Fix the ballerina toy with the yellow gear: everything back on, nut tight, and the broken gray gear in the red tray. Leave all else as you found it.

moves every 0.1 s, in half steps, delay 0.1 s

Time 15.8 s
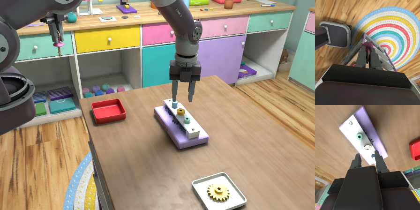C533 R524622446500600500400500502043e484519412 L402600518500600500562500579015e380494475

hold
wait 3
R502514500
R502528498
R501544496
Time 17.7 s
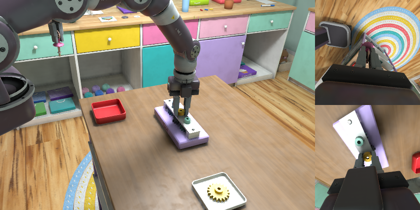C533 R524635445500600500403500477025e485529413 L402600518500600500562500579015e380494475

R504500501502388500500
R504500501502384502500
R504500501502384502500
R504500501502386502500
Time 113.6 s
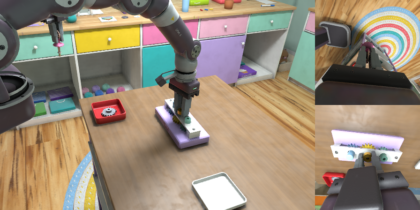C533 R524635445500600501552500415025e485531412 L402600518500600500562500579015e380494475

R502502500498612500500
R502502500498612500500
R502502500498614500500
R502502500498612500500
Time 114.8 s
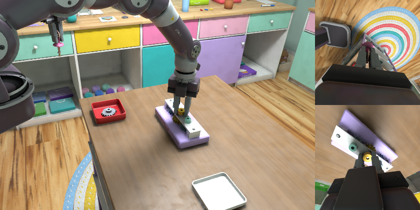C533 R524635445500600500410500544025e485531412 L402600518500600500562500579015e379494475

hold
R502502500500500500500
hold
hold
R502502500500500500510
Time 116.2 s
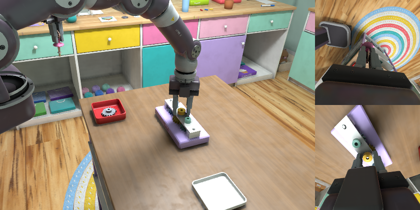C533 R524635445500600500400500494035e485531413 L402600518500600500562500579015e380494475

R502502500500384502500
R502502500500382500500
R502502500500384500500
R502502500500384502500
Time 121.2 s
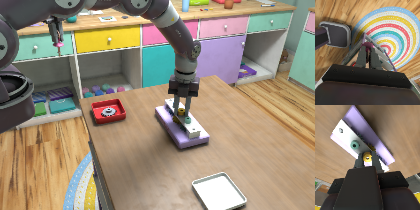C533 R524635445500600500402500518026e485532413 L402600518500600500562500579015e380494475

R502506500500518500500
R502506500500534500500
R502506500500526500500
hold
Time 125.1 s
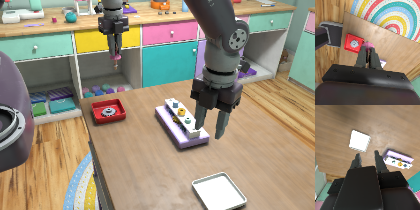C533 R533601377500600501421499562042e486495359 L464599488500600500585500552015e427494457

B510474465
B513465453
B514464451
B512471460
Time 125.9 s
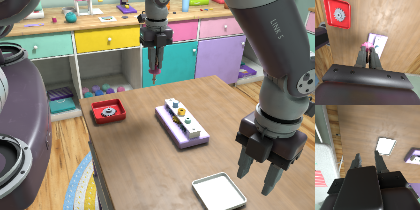C533 R548601340500600501434499575042e497494331 L499600462499600500593500536015e456494438

hold
hold
hold
hold
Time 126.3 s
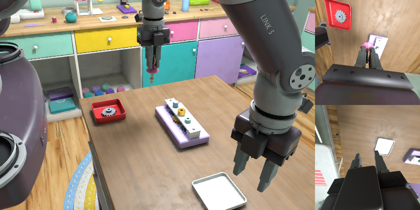C533 R547601341500600501433499575042e498495331 L498600462500600500593500537015e456494438

hold
hold
L504502499
L513504492
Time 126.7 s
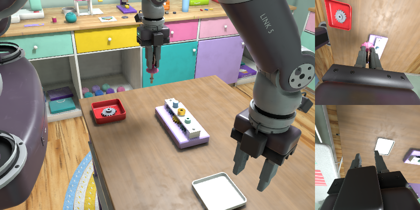C533 R546601341500600500433500575042e497495331 L497599463500600500593500537015e456494438

L524504484
L540506464
L556508447498500498500
L566510438
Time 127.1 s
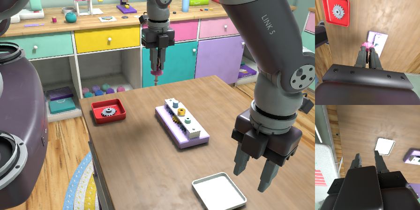C533 R547601341500600500433500575042e498495331 L503600458500600500593500537015e459495435

L573510432498500498500
L573510430496500499500
L569514433
L559526445495500497500
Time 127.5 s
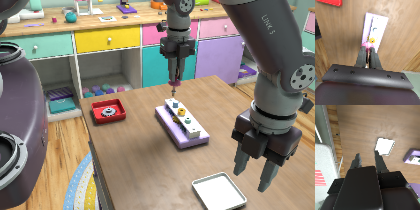C533 R547601341500600500433500575042e497495331 L518602443500600499593501537015e467501428

L544538462493500495500
L525538479491500495500
L511532494493500495500
L502520502
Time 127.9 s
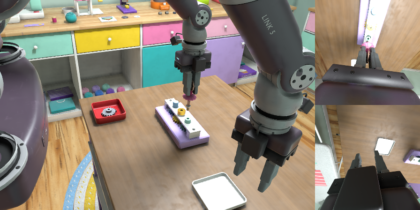C533 R547601341500600500433500575042e497495331 L527609433502600494593501536015e474510424

hold
hold
hold
hold
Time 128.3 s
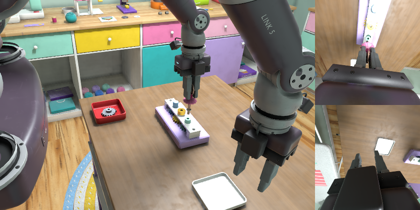C533 R547601341500600500433500575042e497495331 L527611433503600494593500537015e474510424

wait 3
L503508508
L506516511
L506522509
L501524504
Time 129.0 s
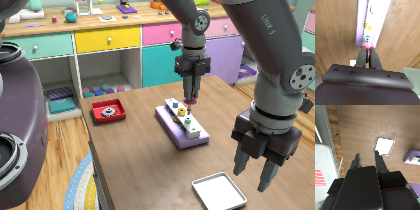C533 R547601341500600500433500575042e497495331 L528612434503600494593500537015e474512425

L500520502
L500518502
hold
L500510502
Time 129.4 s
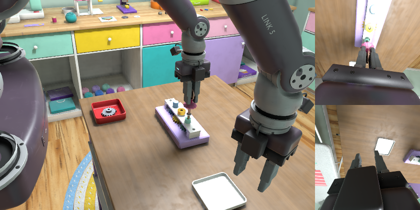C533 R547601341500600500433500575042e497495331 L528616434503600494593500537015e475515425

L500510502498500502500
hold
hold
L500498502
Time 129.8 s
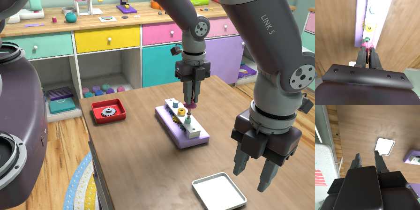C533 R547601341500600500433500575042e498495331 L528616434503600493593500537015e475515425

L500486502
L501474504
L498474502
L500484502
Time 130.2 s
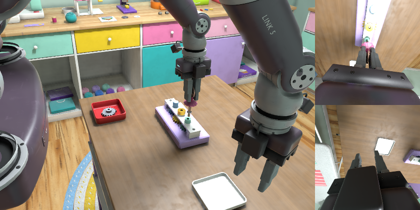C533 R547601341500600500433500575042e497495331 L528613434502600493593500537015e474513425

hold
hold
hold
hold
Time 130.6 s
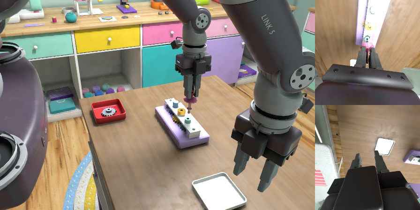C533 R547601341500600500433500575042e497495331 L528611434502600493593500537015e474511425

hold
hold
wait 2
L500510502
L500518502
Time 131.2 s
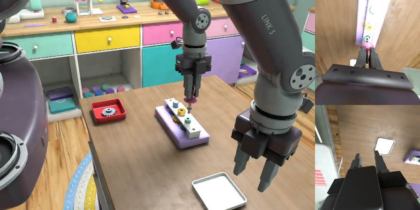C533 R547601341500600500433500575042e497495331 L528611434502600493593500537015e474511425

L501522504
L501522504
L501520504
L502518502
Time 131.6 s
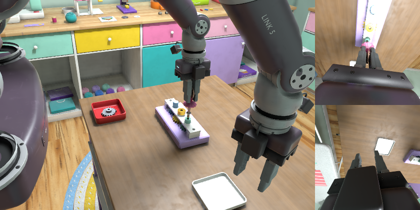C533 R547601341500600500433500575042e497495331 L528616435502600493593501537015e475515426

L502510502
hold
hold
L500508502
L500516502
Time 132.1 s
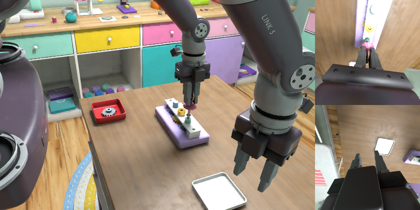C533 R547601341500600500433500575042e497495331 L528617434502600493593500537015e475516426

L501518504
L501516504
hold
hold
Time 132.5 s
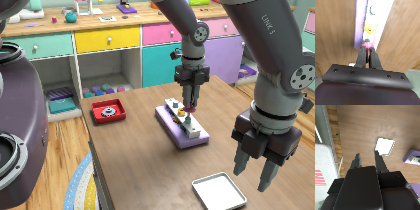C533 R547601341500600500433500575042e497495331 L528620435502600493593500537015e476518426

hold
L502504502500500500531
hold
hold
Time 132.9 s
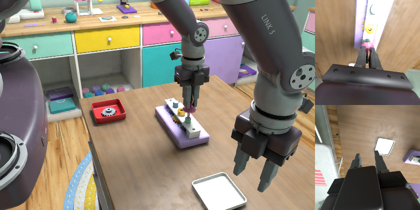C533 R547601341500600500433500575042e497495331 L528620434502600493593500537020e476518426

hold
L500500502
L501488504502500500500
L501470504502500502500
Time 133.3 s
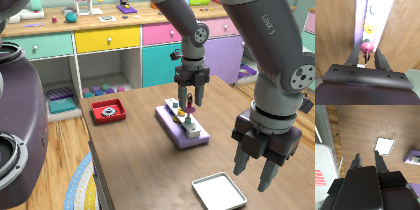C533 R547601341500600500433500575042e497495331 L528620434502600493593500537046e476518426

L501444504505500503500
L496426503509500505500
L486432500
L469448495505500503500
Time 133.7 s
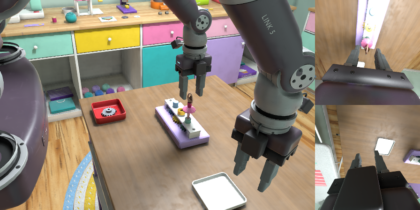C533 R547601341500600500433500575042e497495331 L528608435501600498593500537046e474510424

L441466490
L416478482
L401482479
L398482477
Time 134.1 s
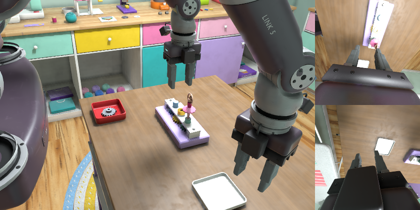C533 R547601341500600500433500575042e497495331 L516600432501600500593499537046e465496421

L403484479
L411486481
L435490487
L458494493
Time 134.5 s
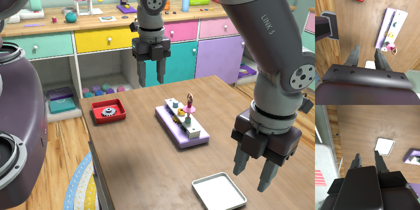C533 R547601341500600500433500575042e498495331 L494596427501600500593499536046e452484418

L481498497
hold
hold
L501502504
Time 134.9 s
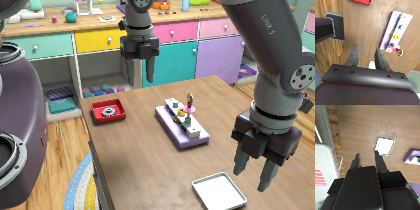C533 R547601341500600500433500575042e498495331 L489594425500600500593500536046e449482417

hold
hold
hold
hold
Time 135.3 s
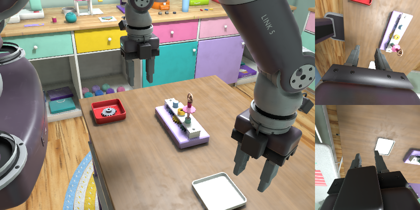C533 R547601341500600500433500575042e498495331 L489595425500600500593500536046e449482417

hold
hold
hold
hold
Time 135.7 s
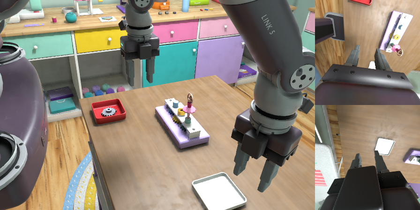C533 R547601341500600500433500575042e498495331 L489595425500600500593500536046e449482417

done
